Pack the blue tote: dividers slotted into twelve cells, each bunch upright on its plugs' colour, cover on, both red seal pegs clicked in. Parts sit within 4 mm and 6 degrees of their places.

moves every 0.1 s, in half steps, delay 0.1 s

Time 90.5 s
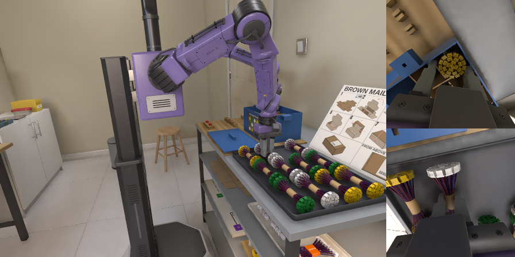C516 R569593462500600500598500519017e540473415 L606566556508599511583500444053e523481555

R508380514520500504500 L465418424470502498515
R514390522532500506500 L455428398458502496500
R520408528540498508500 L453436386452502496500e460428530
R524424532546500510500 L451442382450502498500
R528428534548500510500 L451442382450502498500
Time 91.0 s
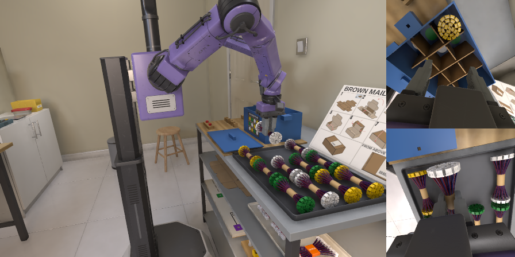C516 R571569466497599516598500519017e530470401 L599549541510599490582486445068e516466557

R526430534548500510500 L451442382450504498500
R526428532548500508500 L449440382450502496500
R524428530548500508500 L449438382450502496500
R526428530548500508500 L449438382450502496500
R524434528546500508500 L451442384452504498500
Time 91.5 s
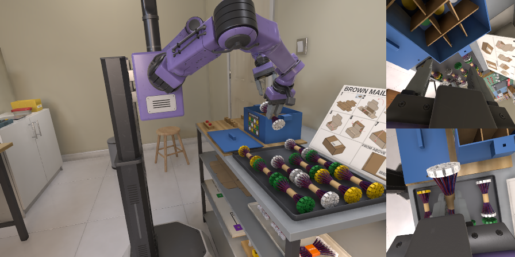C516 R577554473491587549598500519017e526479390 L589536516513589456581465453068e508456565

R522442526540500508500 L455448388454504498500
R514460516528500506500 L469474402464502498500
L483502418476500498500
L497528434488500500500
L504538446
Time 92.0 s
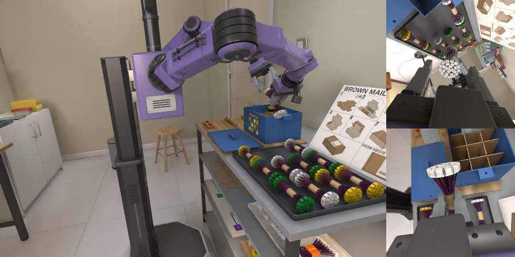C516 R581543477486571569598500519017e525484387 L580528494514572432579451463068e507455570

L504530466
L502516484
hold
L498500500500500500468
hold
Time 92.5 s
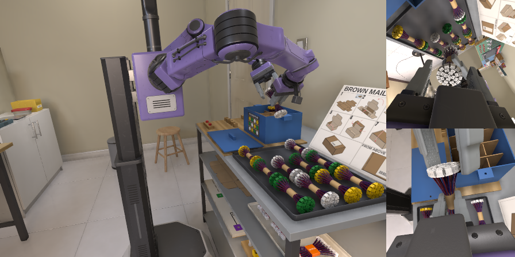C516 R581543477486570570598500519017e525484387 L581533486513571431579450464068e510459567

L500500500
hold
hold
hold
hold
hold
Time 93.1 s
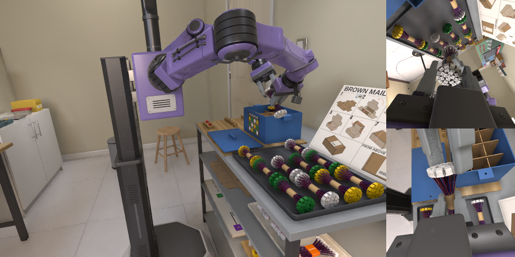C516 R581543477486570570598500519017e525484387 L581533486513571431579450464047e510459566

R498500502 L498500502
hold
L498498502
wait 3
R500500500498500500527
hold
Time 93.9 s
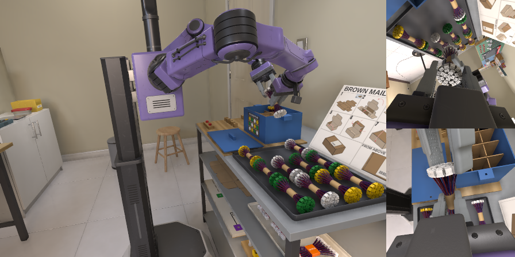C516 R581543477486570570598500519017e525484387 L581533487513571431579450464047e510459567

hold
hold
Le504506514
Le510518530
Le516528544
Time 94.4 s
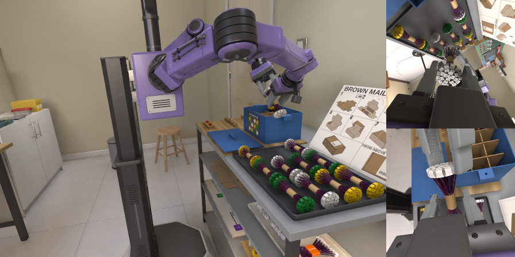C516 R581543477486571569598500519044e525484387 L581533487513571431579450464047e510459567

Le518536548
R500500502 L500500500e518540548
Le518544546
Le518546544
Le516548542
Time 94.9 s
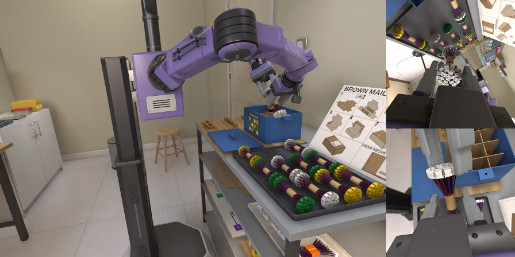C516 R581543477486571569598500519044e525484387 L581533487513571431579450464047e514466576

R498494490 L500498510e510542542
R498478466496500498500 L496498532502500500500e498524542
R488476450486500496500 L496498550510500502500e488500532
R468504450472500494500e466496476 L500498552522500504500
R448540462460500494500 L506498546534502506500
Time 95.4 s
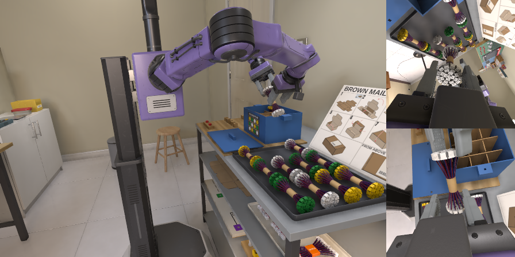C516 R580540472488574566598500519044e522484385 L580533492513573433579452463047e515473585

R438564469454500492500 L512498538540502508500
R436572473452502492500 L516498536542500510500
R434572473452500490500 L516496534542500510500
R434572473452500492500 L516494536542500508500
R434570473452500492500e508462522 L516494536542500508500
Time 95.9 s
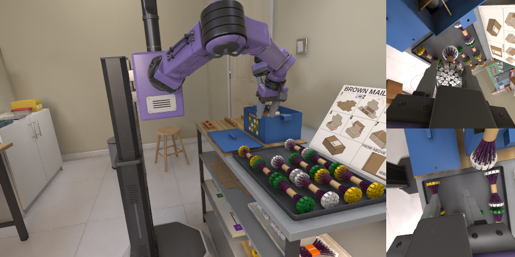C516 R567554465493592538598500519044e518481383 L583533500507590457582470451047e514466576

R434572473452500492500 L516492536542500508500
R436578473452500492500 L516494536542500508500
R442584475458500492500 L514492534542500508500e511512438
R458592484470500494500 L514492532538500508500e514522446
R476586492484500496500 L510492526530500506500
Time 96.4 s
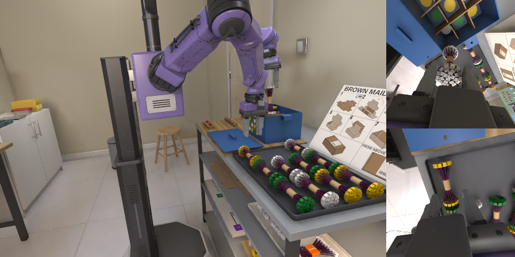C516 R553571460499600505598500518044e523471392 L586531508501599487583492445047e516465562

R490558498 L506496514518500504500
hold
hold
R498500500
hold
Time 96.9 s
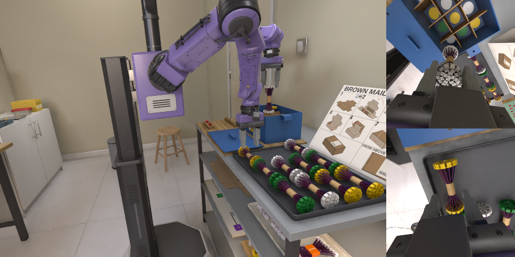C516 R551580459500600500598500518044e529471399 L587531510498600497583500444047e517468556

R500500500
L502514502
L502530500
L500544502500502500500
L500550500
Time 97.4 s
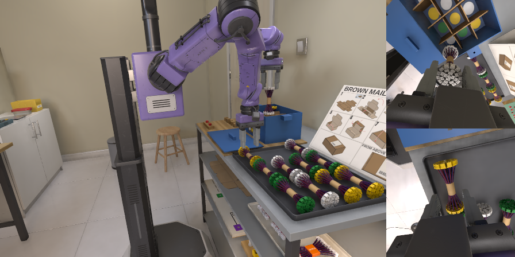C516 R551580459500600500598500518044e529471399 L587534511498600497583500444047e517469556

L500556500
L500562500
R500508500 L498566500e512524504
R500520500 L498568500e512526504
R500530500 L500566500e512528504
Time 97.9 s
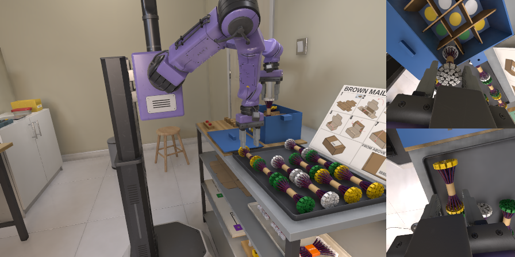C516 R551581459500600500598500518044e529471399 L587547511498600497583500444047e519472556

R500536500 L500566500
R500538500500498500500 L500566500
R500538498 L498564500
R500532500 L500556500
R500524500 L500546500
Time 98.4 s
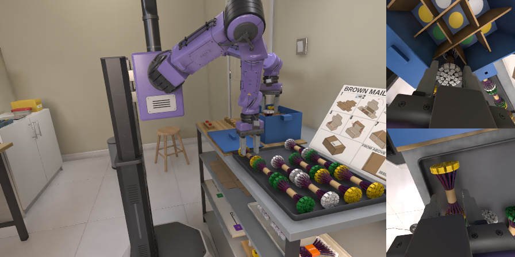C516 R551589459500600500598500519044e533475402 L587561511498600497583500444047e522479556

R500520500e510516502 L500532500
R498518500
R498514500
hold
R500502500
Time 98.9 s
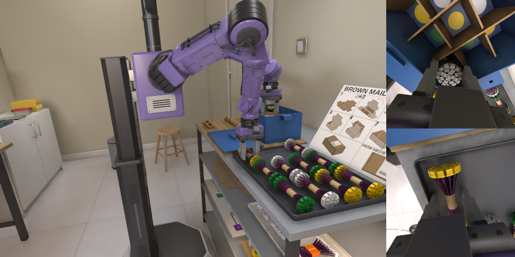C516 R551593459500600500598500519044e536478403 L587566511498600497583500444047e523481556

R500500500500500500464 L500500502500500500510
L500500500500500500506
hold
hold
hold
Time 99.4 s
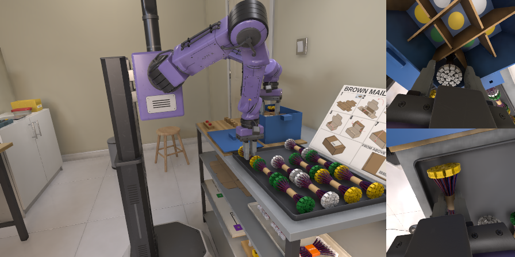C516 R551593459500600500598500519017e536478403 L588566511498600497583500444057e523481556

hold
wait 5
R502498500
hold
hold
R500500500
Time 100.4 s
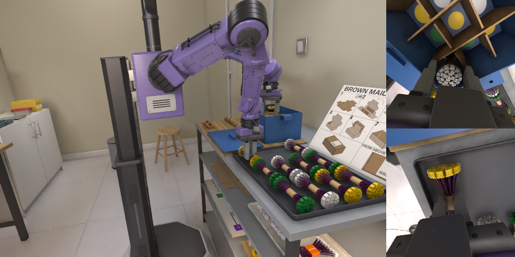C516 R551593459500600500598500519017e536478403 L587566511498600497583500444053e523481556

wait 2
R500464500 L498466500
R502426500502500500500 L498434500500504496500e488464514
R512390508510500502500e438464447 L496422496496514488500
R522380516518500504500e435484435 L494434492492524478515
R538390528530500506500 L492454488490530474500
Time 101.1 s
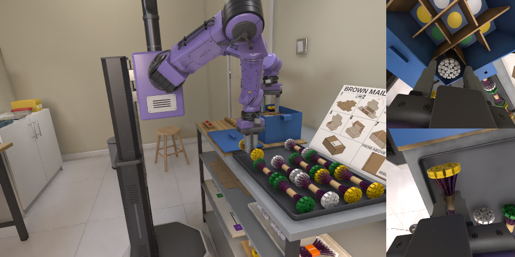C516 R552583459500600502598499519017e530473399 L587558510501600497581498441053e521477558

R552410536540500508500 L494466486490534470500
R562424541546500510500 L494472484490534470500
R566430541550500510500 L494474484488534470500
R566428541550500510500 L492472484488534470500
R564428541550500508500 L490472486488536470500
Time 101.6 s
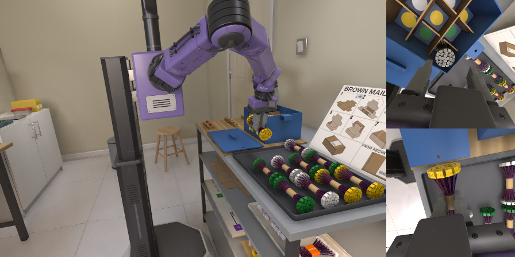C516 R563563466494595529598500519017e522478387 L586550507520597487562477425068e516466566

R564428541548502508500 L490472486488536470500
R562428539548502508500 L492472486488534470500
R558432537544500508500 L492472484488534470500e482490544
R552440530540500506500 L490472482490534470500e482494544
R534460520528500504500 L488472482490534470500
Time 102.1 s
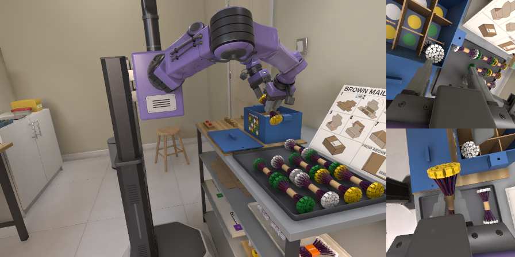C516 R576548475488579560598500519017e523484386 L584544504536589472534459415068e511461575

R518480510 L488470484490534470500
L488470484488534470500
L488470484488534470500
L488470484488536470500
L486470484488536470500
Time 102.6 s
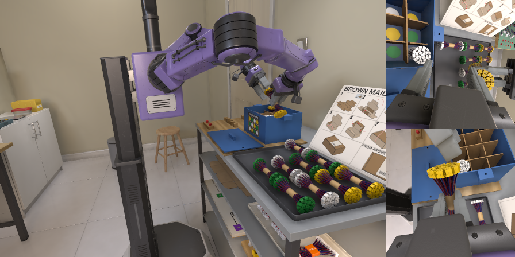C516 R581543477487570570598500519017e525486387 L582538500546576455501449414068e507461584

L486470484488534470500
L486470484488534470500
L484472484488534470500
L484470482488534470500
L484472482490534470500
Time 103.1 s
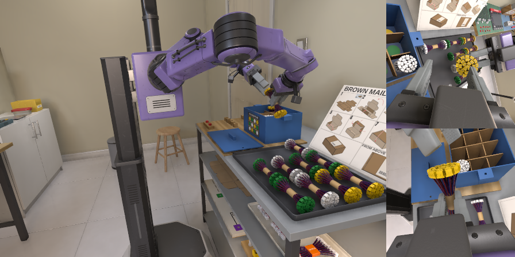C516 R581543477487571570598500519017e525486387 L579531497547561436467445423068e506466594

L486476482490532472500
L492496472492526478500
L498516462494518484500
L502534454496510490500e530518468
L506542452e528490452
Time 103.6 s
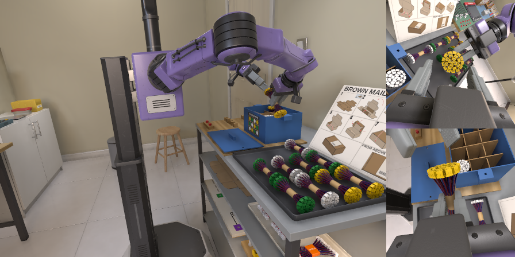C516 R581543477487571570598500519017e525486387 L577528492542548423442450436068e509480601

L504532466e520484458
Le510484472
hold
L500500502500500500468
L500500502
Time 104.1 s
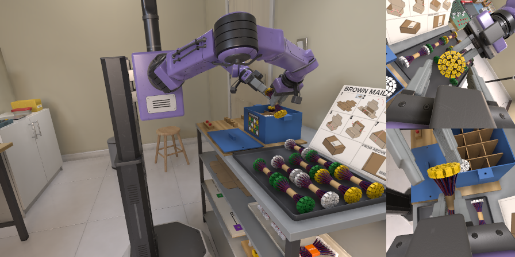C516 R581543477487571570598500519017e525486387 L577534485542547422439450438068e513478595

hold
hold
hold
hold
R498498500500500500527
hold
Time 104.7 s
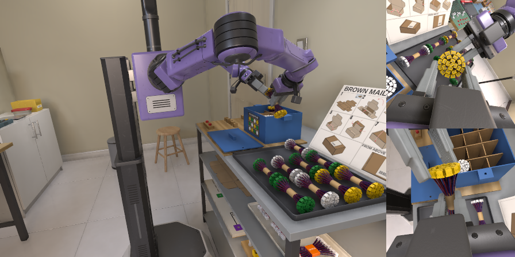C516 R581543477487571570598500519017e525486387 L577534485542547422439450438047e513479595

hold
hold
R504492488498500500500 L500498512
R512476466492500498500 L500498538504500502500
R524482456482500496500 L513498556512500502500
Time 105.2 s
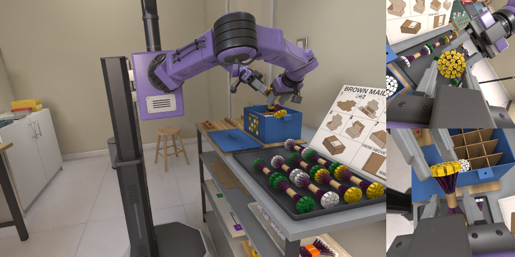C516 R581542476487571569598500519044e525486386 L578534486542547422440450438047e513479595

R536512466470500494500 L535500560526500504500
R544548484460500494500 L556498554536500506500
R548568494454500492500 L570498549542500508500
R550574496452500492500e551470572 L574498547542500508500
R548574496452500490500 L574496547542500508500
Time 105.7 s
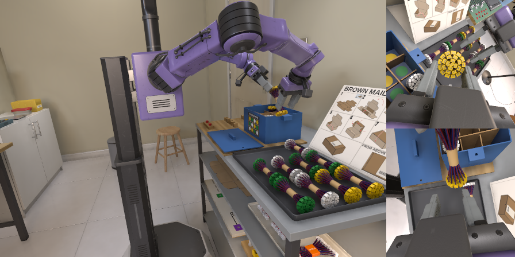C516 R589548471490586550598500519044e529480393 L587534498539564434441463428047e513485599

R548570496452500490500 L570494549544500508500
R546570496452500490500 L570492549544500508500e529486432
R548574496452500490500 L572492549544498508500e529490424
R548580496452500490500 L574494549544498506500e531498416
R540588496460500490500 L570494547542498506500
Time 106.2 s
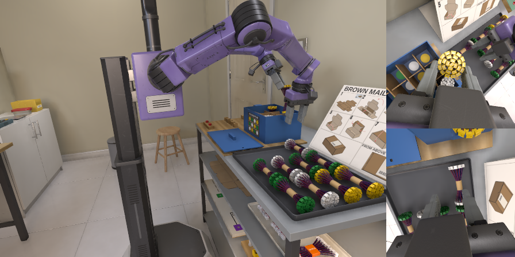C516 R600564470496599516598501519044e540476411 L603533509534584458443483420047e518482586

R526596498472500492500 L564494543540500506500
R512582498 L546494532530500504500
R504552498494500498500 L526496518
hold
hold
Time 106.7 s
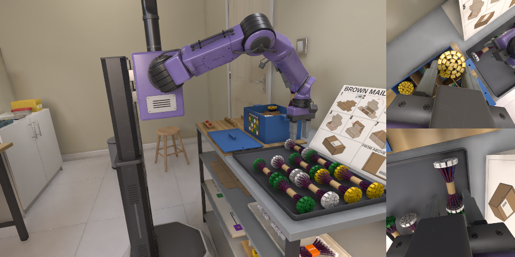C516 R604580469500600500598500519044e547481425 L613532515531593478443499418047e523483569

R498500502
hold
L500502500
L500516498
L500532500
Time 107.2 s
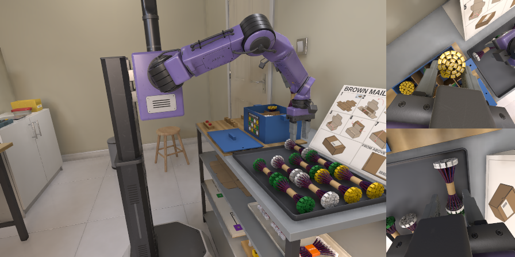C516 R604580469500600500598500519044e547482426 L613532516531593478443500418047e523483569

L498546500
L498550500
L498558500
R500502500 L500562500
R500512500 L500568500
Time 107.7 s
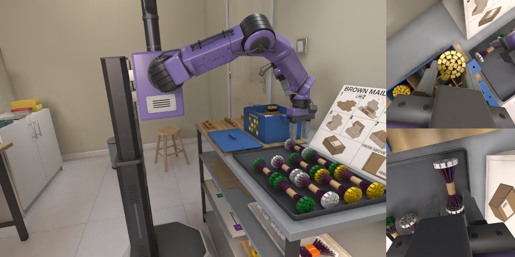C516 R604580469500600500598500519044e547482426 L613542516531593478443500418047e524486570

R500522500 L500568500e508532502
R500534500 L498568500e508534504
R502538500 L498566500e508534502
R500538500 L500564500
R500536500 L498564500
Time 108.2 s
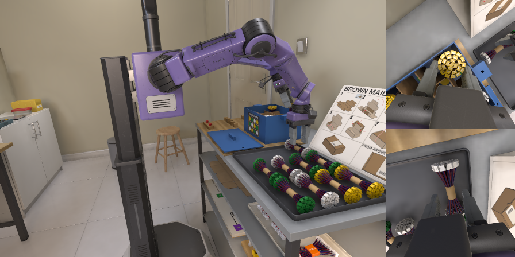C516 R604586469500600500598500519044e548485427 L613557516531593478443500418047e525492571

R500530500 L500554500
R500524500 L500544500
R500520500 L500526500
R500518500 L500514500
R500512500
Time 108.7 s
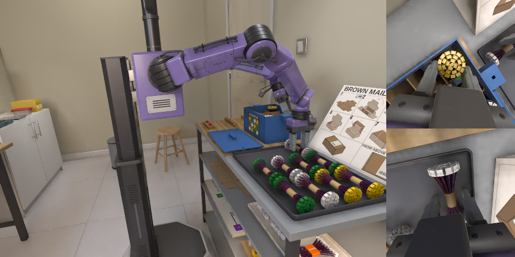C516 R604592469500600500598500519044e549488428 L613567516531593478443500418047e526497570

hold
hold
R498500500500500500464 L498500500500500500510
L498500500500500500506
R500500500
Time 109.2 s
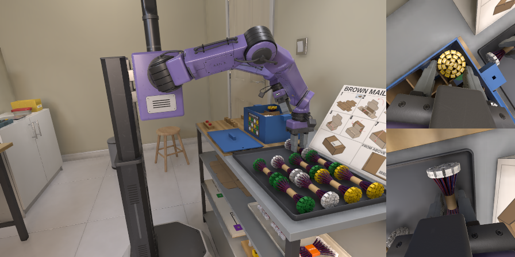C516 R604593469500600500598500519017e550489429 L613567516531593478443500418057e526498570

hold
R500494500 L500496500
R500464500e494482488 L500476500
R498428500502500500500e486462476 L498450498
R490392504510500502500e474446456 L484426490494500502500
R476380508520500504500e467444440 L466414478486502504515
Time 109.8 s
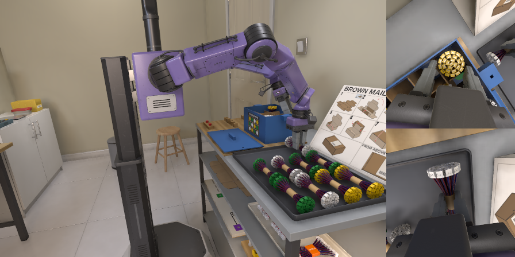C516 R605588469500600500598500519017e549486427 L613564516531593478443500418053e526496570

R464388514532500506500e459456420 L448414466476504508500
R454406516540500508500 L436420455470506510500
R450422518546500510500 L430426451468506510500e479478558
R448428518548500510500 L428428449466508510500
R448430518550500510500 L426426449466508510500
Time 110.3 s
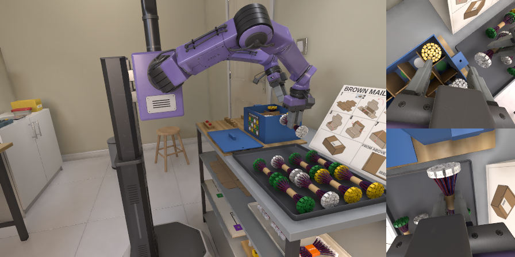C516 R597566472496597522598499519017e540478411 L603547509526589463442484420068e522487579

R446428518550500510500 L426426449466508510500
R446426518550500510500 L424426449466506510500
R448428516548500510500 L426426449464506512500
R452432516546498510500 L434440447468506510500
R458440514540498508500 L446458448472506508500e496514518
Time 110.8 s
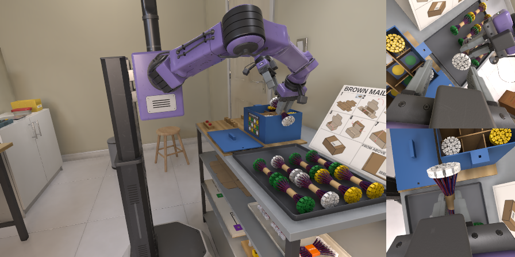C516 R586551475490583555598499518017e530482393 L587531498518579441440462430068e518484589

R472460508526498506500 L466488450482504506500
L486512454490502504500
R498494500504500502500 L500528458496502502500
L504534464
L504526476
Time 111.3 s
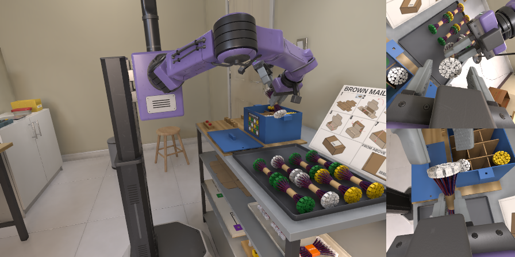C516 R580543477487571569598500519017e525486386 L581528487514571431440451437068e519487589

hold
L500502496
L500500500498500500468
hold
L500500500
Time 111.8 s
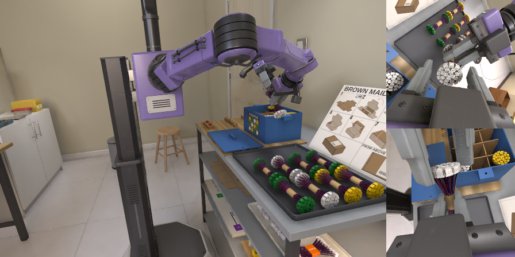C516 R581543477487571569598500519017e525486386 L581531484513571431440450438060e520488587

hold
hold
hold
R498500502502500500527
hold
hold
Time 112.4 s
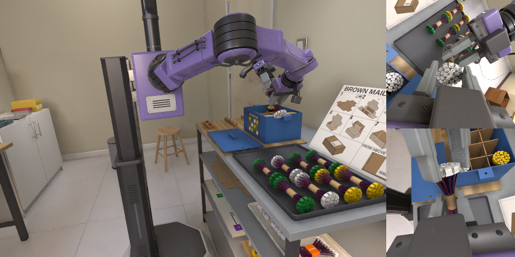C516 R581543477487571569598500519040e525486386 L581531484513571430440450438047e520488587

R500500500
R502490484498500500500 L498498514502500500500
R504474456494500498500 L494500540504500500500
R505480428484500496500 L491500570512500502500
R497510412470500494500 L491500594522500504500e476480540
R491546408458500492500e472506478 L495500610534500506500e474470532
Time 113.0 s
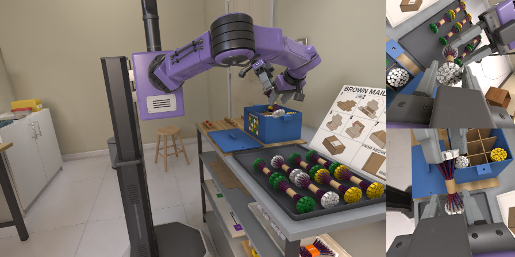C516 R581541471488573567598500519044e522486384 L581531489513572432440451437047e518487590

R487566406452500492500 L497502620540500508500e476466524
R487574406450498492500 L499502622544500510500e476460516
R487574406450498492500 L499502624546500510500e478460510
R487574408450500490500 L497500624546500510500e480462504
R487574408450500490500 L499498626546500508500e482466502
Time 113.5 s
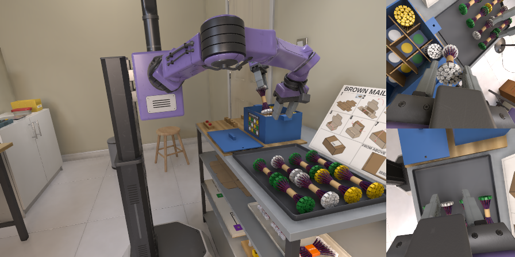C516 R579553451492591541598500519044e517488380 L580532514509588454442467425047e513480596

R487576406450500490500 L499498626546500508500e484468500
R487580408452500492500 L499496626548500508500e486470498
R489588422458500492500 L499496620546500508500
R492596446470500494500 L499496610542500508500
R496584472 L499498584532500506500
